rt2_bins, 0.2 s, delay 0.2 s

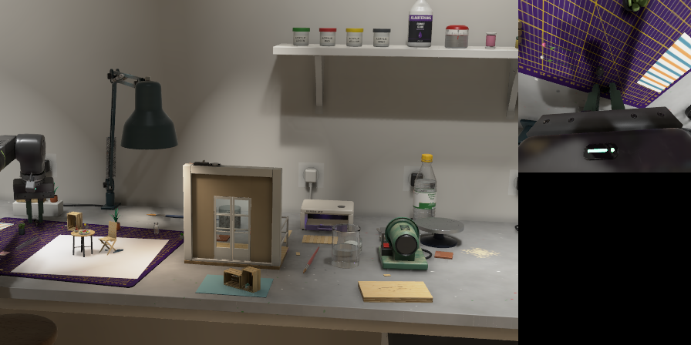R 815 209 18, 19 12 -97, -50 86 0, 18. Base. Camera -1122 -943 624, 95 23 -21, 24 -97 1

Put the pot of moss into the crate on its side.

0 128 128 128 128 128 128 230 128 128 128
